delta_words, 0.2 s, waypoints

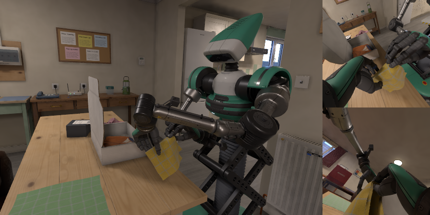R 43 238 621, -85 25 -46, -22 -97 -12, 0, tips 15 37 125, 21 51 126, 6 49 127, -13 47 122, -28 49 109. L -12 279 598, 31 94 16, 42 1 -91, 31, tips 15 -24 125, 21 -70 125, 4 -69 125, -12 -69 122, -28 -72 109. Base. Camera 1205, 1 21 98, 100 -3 0

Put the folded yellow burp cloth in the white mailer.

R right 0 tipaway 0t505538480i497477489m499487493r500500500l500500501 L right 0 close 8t500495500i500504500m500505500r500506500l500505500 B500500500
